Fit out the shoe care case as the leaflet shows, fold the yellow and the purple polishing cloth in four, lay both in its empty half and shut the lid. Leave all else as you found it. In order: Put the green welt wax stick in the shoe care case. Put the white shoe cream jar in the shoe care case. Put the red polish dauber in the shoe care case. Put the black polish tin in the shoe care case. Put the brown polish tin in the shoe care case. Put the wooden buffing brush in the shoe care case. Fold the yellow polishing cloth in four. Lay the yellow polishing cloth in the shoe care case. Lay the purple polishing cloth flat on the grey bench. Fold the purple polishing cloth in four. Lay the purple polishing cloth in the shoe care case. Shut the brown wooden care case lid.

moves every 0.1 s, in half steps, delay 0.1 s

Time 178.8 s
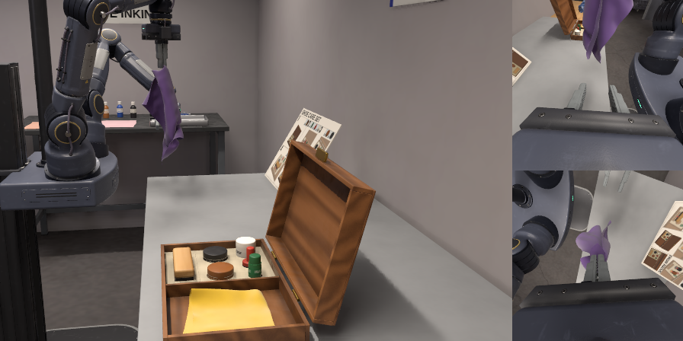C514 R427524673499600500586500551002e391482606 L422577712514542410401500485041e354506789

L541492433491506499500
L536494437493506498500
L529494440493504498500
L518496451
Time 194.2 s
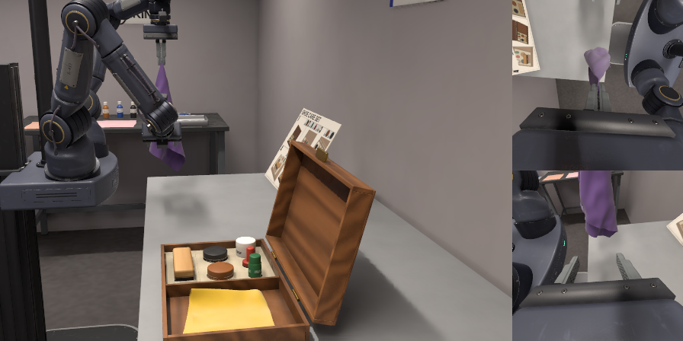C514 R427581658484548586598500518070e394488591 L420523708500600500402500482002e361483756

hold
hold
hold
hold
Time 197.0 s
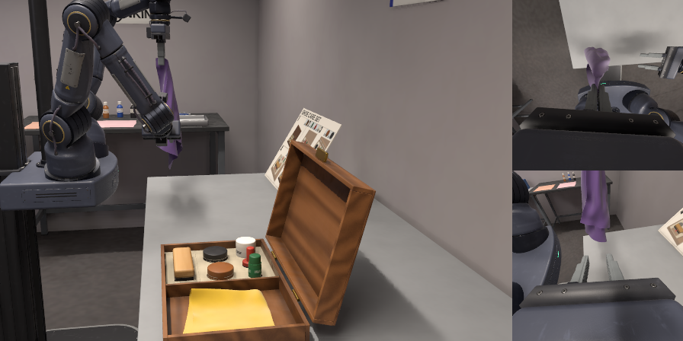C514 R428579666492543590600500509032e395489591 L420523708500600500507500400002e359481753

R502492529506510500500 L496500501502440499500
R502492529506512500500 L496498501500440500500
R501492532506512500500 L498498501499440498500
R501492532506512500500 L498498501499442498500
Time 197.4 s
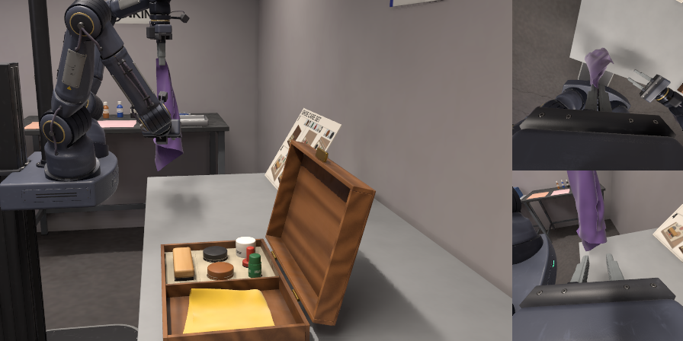C514 R429578671498540592600500503032e396489591 L420523708500600500543500410002e358481752

R502492529506512500500 L496500500500448500500
R503492526506510500500 L496500500500454500500
R501494521504508499500 L498500501500466500500
R499494513502506499500 L498498501500478500500
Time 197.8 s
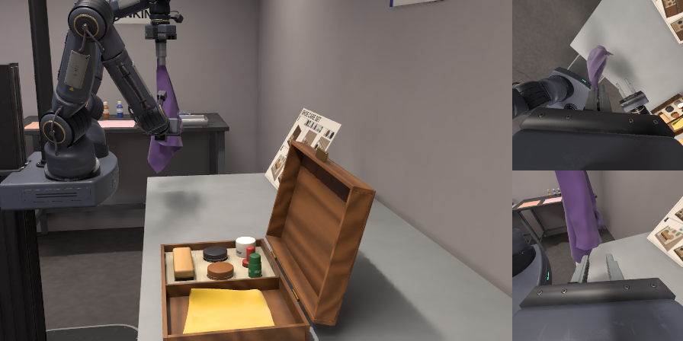C514 R430576677506535593600500493032e398490592 L420523708500600500577500436002e357481752

R498496507
L497498499500496500500
R498500501502500499500
hold
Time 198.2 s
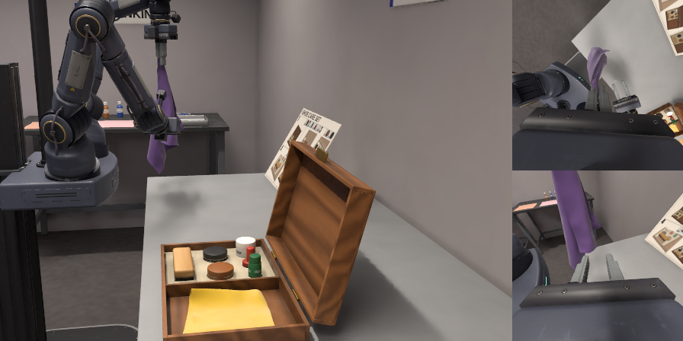C514 R430576679509535593600500491032e398490592 L420523708500600500583500444002e357481751

hold
R498498501
hold
hold
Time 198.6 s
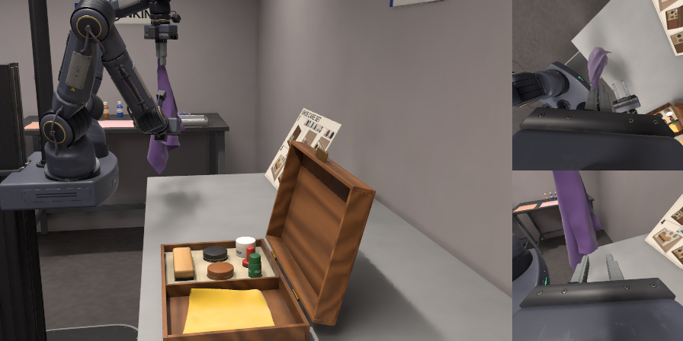C514 R430576679509534594600500491032e399490592 L420523708500600500583500444002e358481751

hold
hold
hold
hold
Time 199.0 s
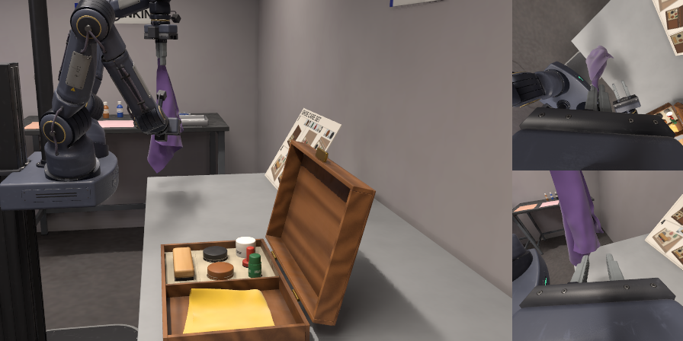C514 R431576679509534594600500491032e399490592 L420523708500600500583500444002e358481751

hold
hold
hold
hold
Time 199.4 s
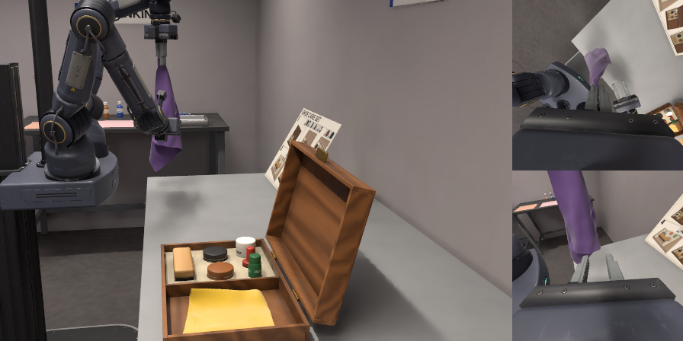C514 R431576679509534594600500491032e399490592 L420523708500600500583500444002e358481751

hold
hold
hold
hold
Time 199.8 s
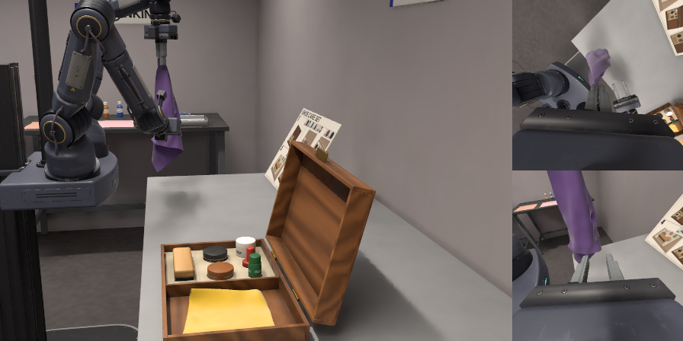C514 R431576679509534594600500491032e399490592 L420523708500600500583500444002e358481751

hold
hold
hold
hold
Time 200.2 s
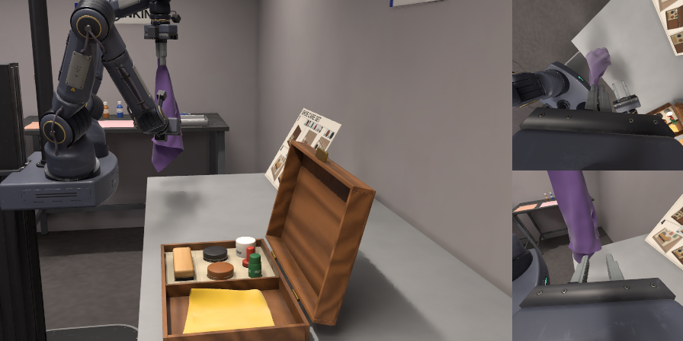C514 R431576679509534594600500491032e399490592 L420523708500600500583500444002e358481751

hold
hold
hold
hold
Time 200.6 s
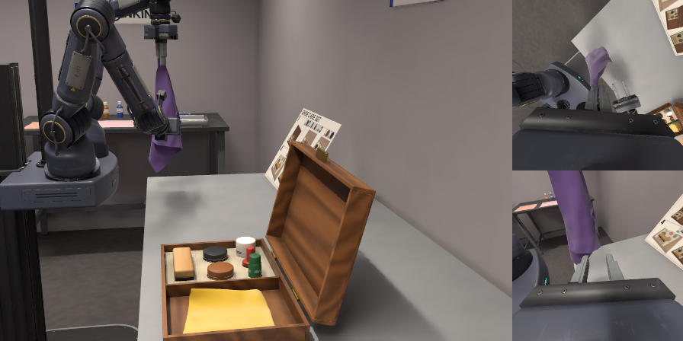C514 R431576679509534594600500491032e399490592 L420523708500600500583500444002e358481751

hold
hold
hold
hold
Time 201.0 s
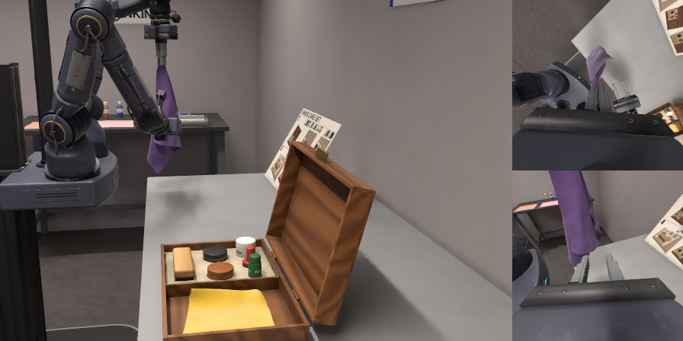C514 R431576679509534594600500491032e399490592 L420523708500600500583500444002e358481751

hold
hold
hold
R502498510500492500493
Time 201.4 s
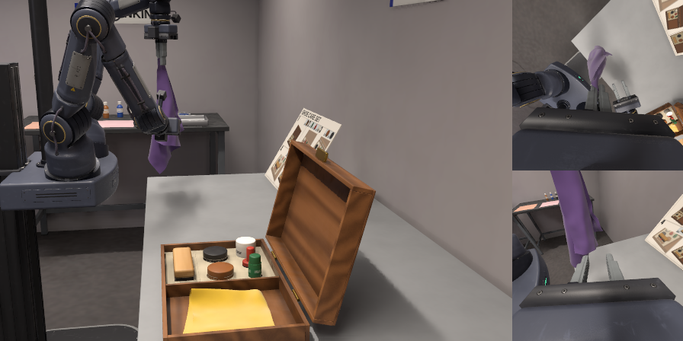C514 R431576679509534594600500491032e399490592 L420523708500600500583500444002e358481751

R508498522500484500500
R518498538500474500500 L498500501500498500500
R524498547499468498500
R526498552499464498500
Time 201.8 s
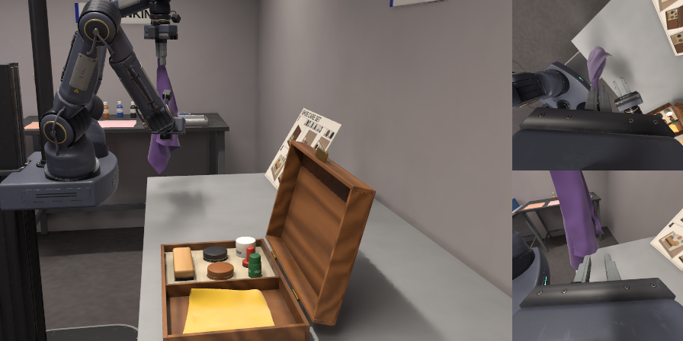C514 R433575684499534594600500501025e404492593 L420523708500600500583500445002e358481751

R525496555500462500500
R520496554500466500500
R514498550500472500500
R502498546500482500500
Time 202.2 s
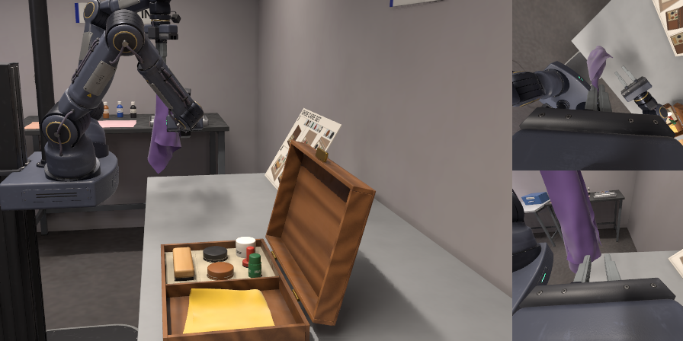C514 R438575695475534591596500527025e418498600 L421523708500600500583500445002e358481751

R494498541500490500500
R489498534 L496498500
R486498531
R486498531
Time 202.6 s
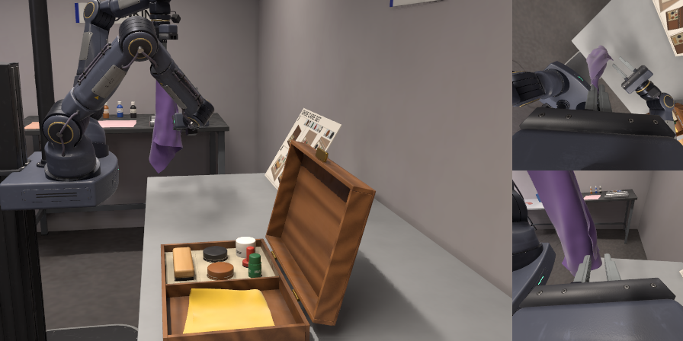C514 R438575703466534588593500536025e423502606 L420523708500600500583500445002e357481751

R486498531
R487498528
R489498523
R492500514
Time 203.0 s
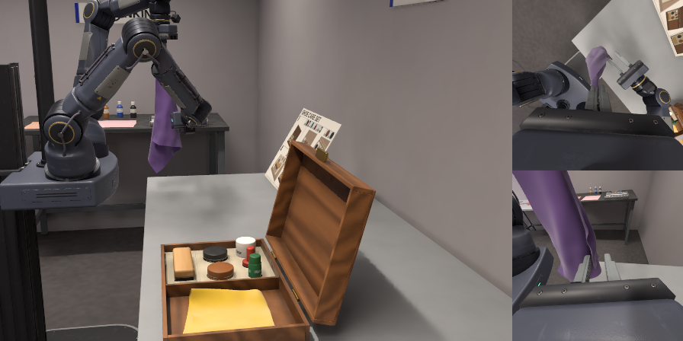C514 R436575710467534588593500536025e425502609 L420523708500600500583500445002e357481751

R496498506
R496498501
hold
hold
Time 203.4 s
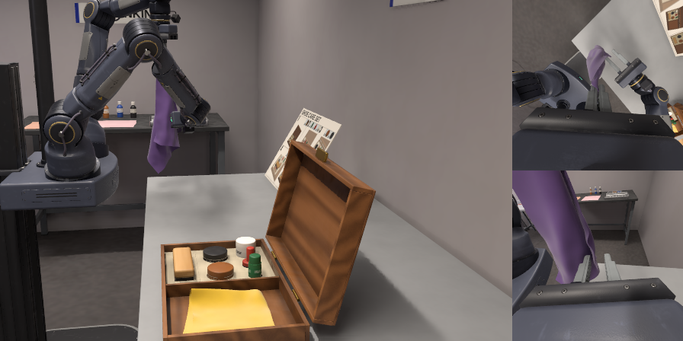C514 R435575712467534588593500535025e425502610 L420523708500600500583500445002e357481751

hold
hold
hold
hold
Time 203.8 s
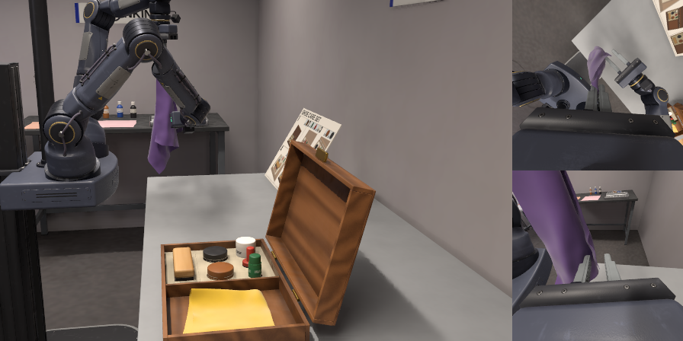C514 R435575712467534588594500535025e425502610 L420523708500600500583500445002e357481751

hold
hold
hold
hold
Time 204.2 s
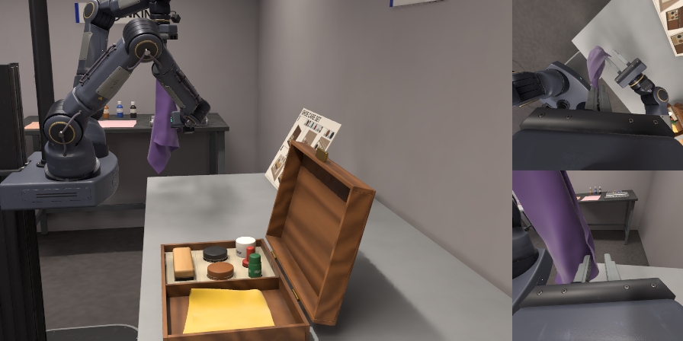C514 R435575712467534588594500535025e425502610 L420523708500600500583500445002e357481751

hold
hold
hold
hold
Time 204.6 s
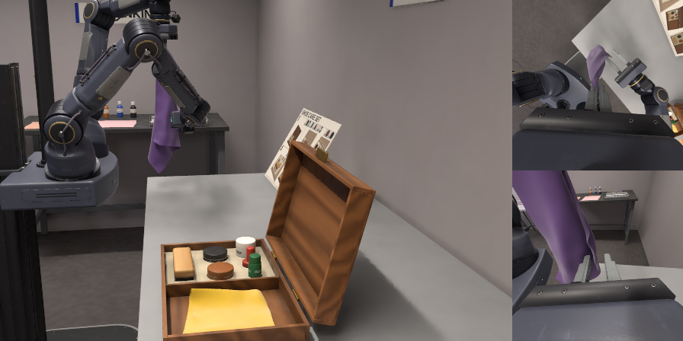C514 R435575712467534588594500535025e425502610 L420523708500600500583500445002e357481751

hold
hold
hold
hold
hold
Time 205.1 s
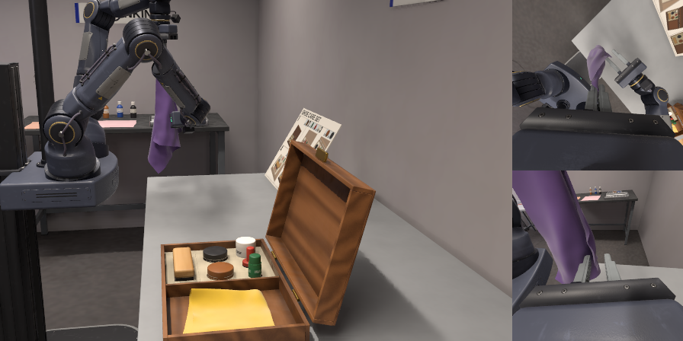C514 R435575712467534588594500535025e425502610 L420523708500600500583500445002e357481751

hold
hold
hold
hold
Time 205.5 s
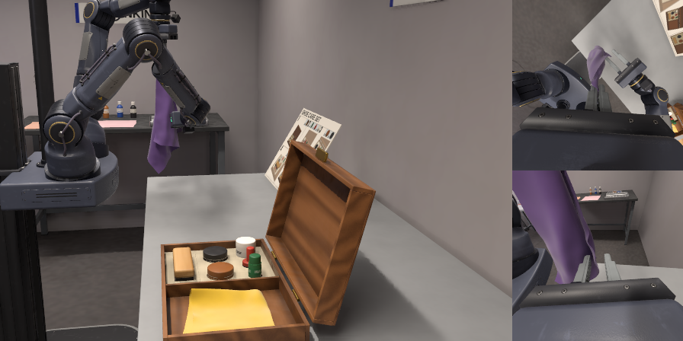C514 R435575712467534588594500535025e425502610 L420523708500600500583500445002e357481751

hold
R503506501500496500494
R504512505500490500500
R503514507500490500500
R498508511499492498500
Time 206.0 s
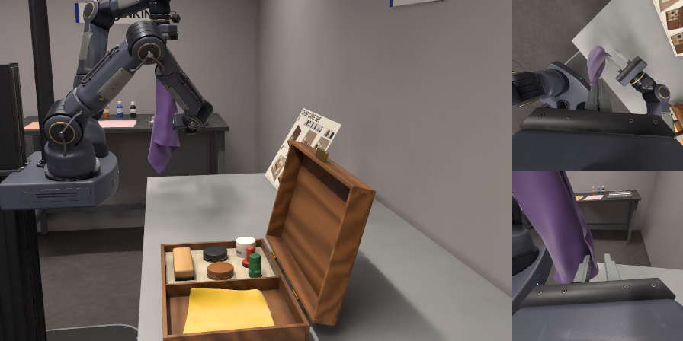C514 R436577712463534586592500539025e427504611 L420523708500600500583500445002e357481751

R494504513
R494500513
R495500510
hold
